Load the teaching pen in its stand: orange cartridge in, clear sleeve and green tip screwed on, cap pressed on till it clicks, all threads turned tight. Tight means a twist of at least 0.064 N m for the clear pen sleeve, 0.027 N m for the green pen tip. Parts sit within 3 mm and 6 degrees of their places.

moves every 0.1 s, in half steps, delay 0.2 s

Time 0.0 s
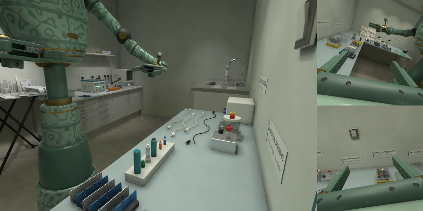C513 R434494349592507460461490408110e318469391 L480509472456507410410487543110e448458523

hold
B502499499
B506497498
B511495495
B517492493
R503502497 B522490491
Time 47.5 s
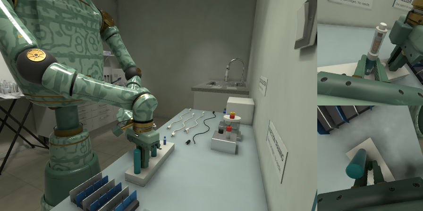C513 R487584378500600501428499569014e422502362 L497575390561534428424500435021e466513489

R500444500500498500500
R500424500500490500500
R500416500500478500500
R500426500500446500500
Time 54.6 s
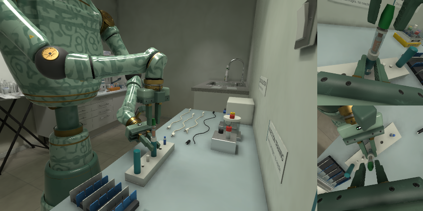C513 R496553395500600500564500576024e428499370 L497575391561534428424500435021e466513489

R500500500500386500500
R500500500500388500500
R500498500500388500500
R500498500501386502500
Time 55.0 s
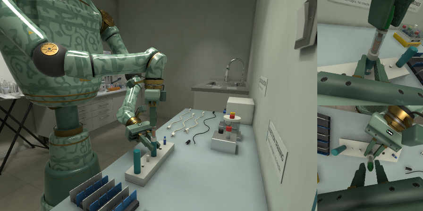C513 R496553395500600500485500599024e429497367 L497575391561534428424500435021e466513489

R500498500501388502500
R500500500500388500500
R500500500500386500500
R500498500500386500500
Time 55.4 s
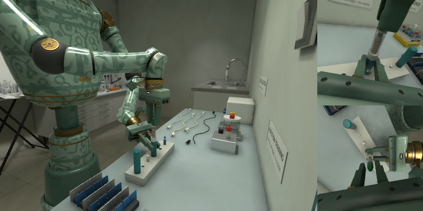C513 R496553395500600501415499553024e430495365 L497575391561534428424500435021e466513489

R500498500500388500500
R500500500500388500500
R500500500500386500500
R500500500500386500500
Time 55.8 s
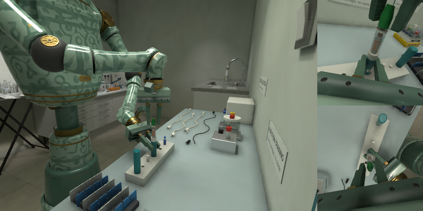C513 R496553395500600500405500470024e431494364 L497575391561534428424500435021e466513489

R500498500501388502500
R500498500501388502500
R500500500502388499500
R500500500502388499500
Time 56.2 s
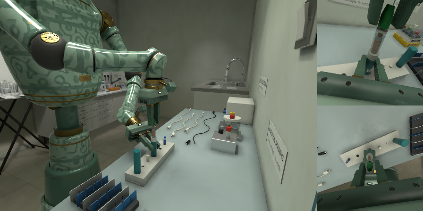C513 R496553395499600500471500404024e432492363 L497575391561534428424500435021e466513489

R498498501500386500500
R498498501500394500500
R500500500500434500500
R500500500500478500500
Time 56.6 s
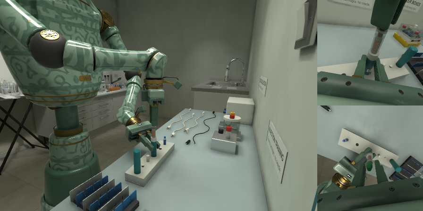C513 R496553395500600500552500415024e432492362 L497575391561534428424500435021e466513489

hold
hold
R500498500500550500489
R500500500500600500500
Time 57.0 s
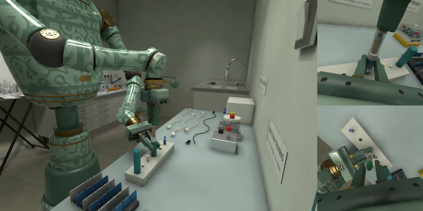C513 R496553395500600500560500420024e432491362 L497575391561534428424500435021e466513489

R501500502500616500500
R500500500500618500497
R498500501499618498500
R498500501497618499500
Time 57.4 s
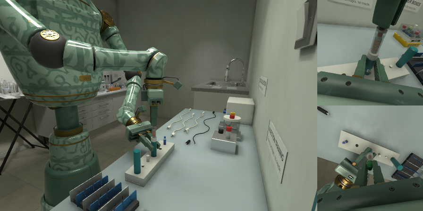C513 R496553395500600501494501400015e432492363 L497575390561534428424500435021e466513489

R499500498500618500500
R499500498500618500500
R499500498498618501500
R500500500498618501500
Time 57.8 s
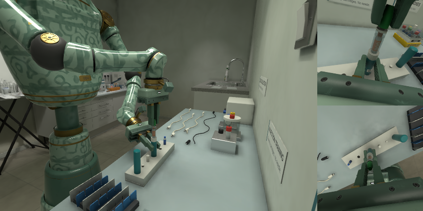C513 R496553395500600501418501442014e431494364 L497575390561534428424500435021e466513489

R498500501500618500500
R497500499500618500500
R497502499498618501500
R498502501498618501500
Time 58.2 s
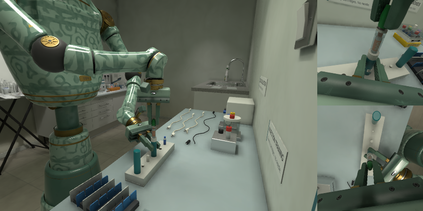C513 R496553395500600501408500539014e430495365 L497575390561534428424501435021e465514488

R498502501500618500500
R498502501500618500500
R497502499500618500500
R498502501500616500500
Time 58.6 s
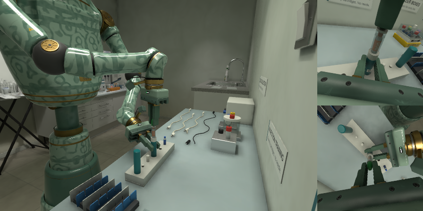C513 R496553395500600501473499596014e429497367 L497575390561534428424500435021e465514489

R498502501498618501500
R498502501498618501500
R496502502500618500500
R496502502500608500500e496508509
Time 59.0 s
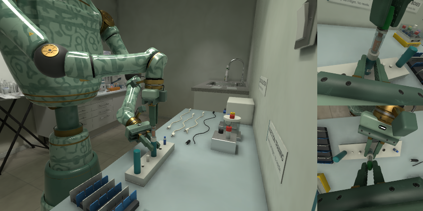C513 R496553395500600500549500587014e428499370 L497575390561534428424500435021e465514489

R498502501500568500500
R498502501500524500500
hold
hold
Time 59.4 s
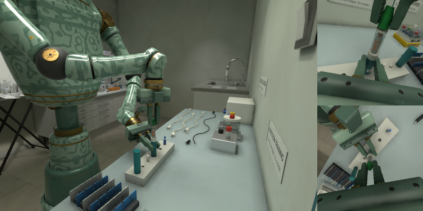C513 R496553395500600500592500540014e428500372 L497575391561534428424500435021e466514489

R498502501500476500510
R498502501500450500500
R498502501501420502500
R501498502501398502500
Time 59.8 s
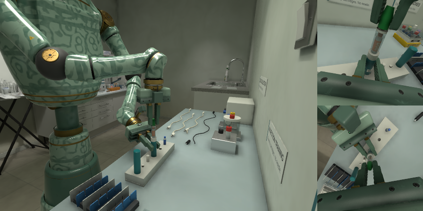C513 R496554395500600500586500551024e427500371 L497575391561534428424500435021e466514489

R501498502500388500500
R500498500500388500500
R500498500500388500500
R500498500500386500500
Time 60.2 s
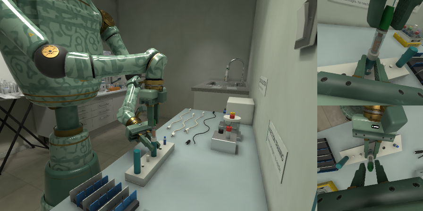C513 R496554395500600500527500596024e429498368 L497575391561534428424500435021e466513489

R500498500500386500500
R500500500501388502500
R500500500501388502500
R500498500500386500500
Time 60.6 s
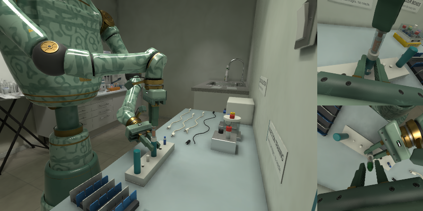C513 R496553395500600500444500583024e430496366 L497575391561534428424500435021e466513489

R499498498500388500500
R500500500500388500500
R500500500500386500500
R500498500500386500500
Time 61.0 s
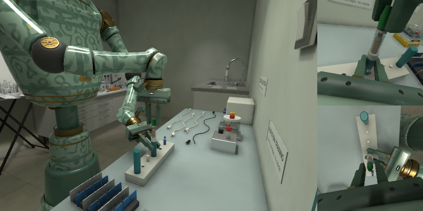C513 R496554395500600500400500501024e431495365 L497575391561534428424500435021e466513489

R500498500500388500500
R498500501501388502500
R500500500501388502500
R500500500500388500500
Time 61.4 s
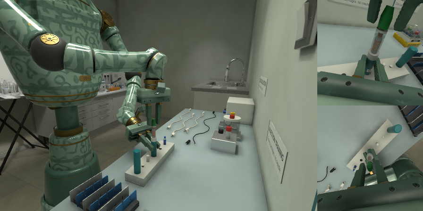C513 R496554395499600500434500425024e431493363 L497575391561534428424500435021e466513489

R500498500502386499500
R500498500502386499500
R500500500500388500500
R498500501500396500500
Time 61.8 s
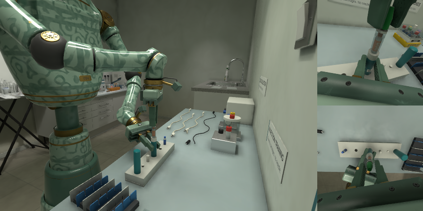C513 R496553395500600501503501400024e432492362 L497575391561534428424500435021e466513489

R501498502500434500500
R500498500500476500500
hold
hold
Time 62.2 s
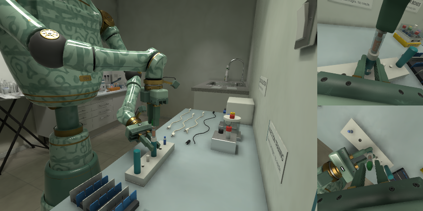C513 R496553395500600500561500421024e432491362 L497575391561534428424500435021e466513489

R500500500500552500489
R500500500500600500500
R500500500500616500500
R500500500500618500497
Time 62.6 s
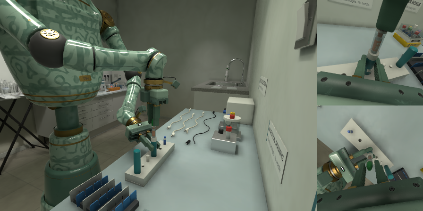C513 R496553395500600501528501404015e432492362 L497575390561534428424500435021e466513489

R500500500500618500500
R500500500497618499500
R499500498497620499500
R499500498500620500500
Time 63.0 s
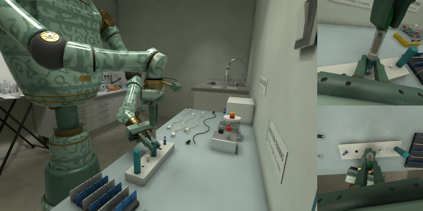C513 R496554395500600501442500418014e431493363 L497575390561534428424500435021e466513489

R499500498500618500500
R497500499498616501500
R497500499498618501500
R498500501500618500500
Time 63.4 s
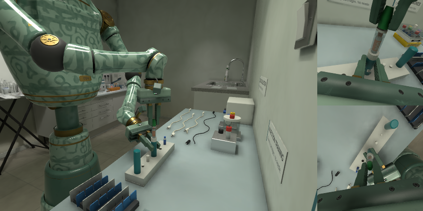C513 R496554395500600501401500484014e430494364 L497575390561534428424500435021e466514489

R498500501500618500500
R498500501498618501500
R498502501498616501500
R498502501500616500500
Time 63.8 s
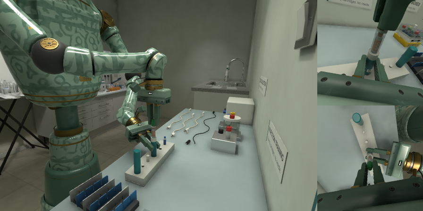C513 R496554395500600501426500567014e430496366 L497575390561534428424501435021e465514489

R497502499500618500500
R497502499500618500500
R498502501500618500500e497506508
R498502501500618500500
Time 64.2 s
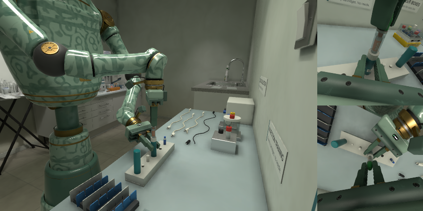C513 R496554395500600501517499598014e429498369 L496575390561534428424500435021e465514489

R498502501500618500500
R498502501498610501500
R498502501498568501500
hold
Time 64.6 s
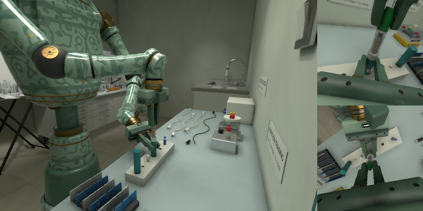C513 R496554395500600501581499558014e428500371 L497575391561534428424500435021e465514489

R498500501500502500500
hold
R498502501500496500510
R498500501500478500500
